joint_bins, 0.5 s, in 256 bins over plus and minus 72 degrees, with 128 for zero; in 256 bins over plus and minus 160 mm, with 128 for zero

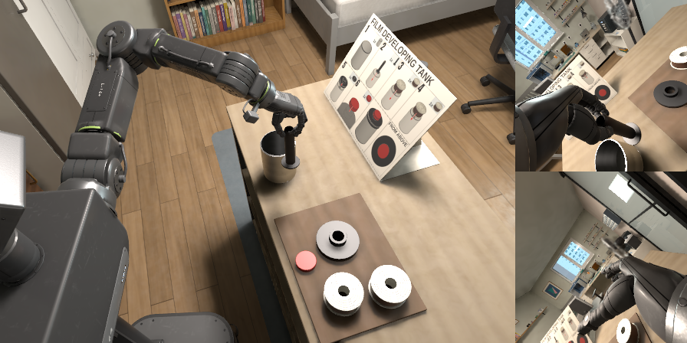R joints 17 26 -5 119 61 -37 75, 550 -130 286, 27 95 14, 96 -27 -1, 81, tips 13 -10 103, 18 89 104, 3 90 105, -11 90 102, -24 88 86. L joints -8 108 17 119 82 -63 51, 471 368 263, 0 -1 -100, -98 -18 0, 17, tips 13 -23 104, 20 -52 105, 5 -54 106, -8 -35 48, -18 -34 43. Torso joints 698. Base. Camera 446 -227 887, -7 61 -79, 100 -2 -10

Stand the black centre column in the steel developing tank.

128 128 128 128 128 128 128 255 128 128 128 128 128 128 128 128 128 128 128 128 128 128 128 179 131 72 123 130 133 119 8 128 128 128 128 128 128 128 128 128 128 128 128 128 128 128 128 128 128 128
